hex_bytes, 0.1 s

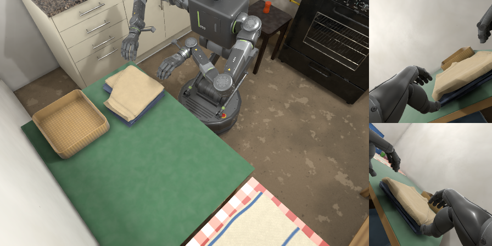R -298 998 1061, -11 75 -66, -12 -67 -74, 60, tips 15 9 124, 21 84 126, 4 85 125, -13 85 122, -28 87 109. L -116 996 927, -45 74 -50, 49 67 55, 60, tips 15 -10 125, 21 -84 125, 4 -84 125, -13 -85 122, -28 -85 109. Base. Camera 1871, 0 85 53, 100 0 0

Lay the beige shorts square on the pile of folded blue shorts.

7FB81A7CC81D7EE80E51C8037F48008008008008008008008008008008008008007F07DC7DA7EE80280B52980380F8008007F48008007F38008007F38007FF7F3800800800800
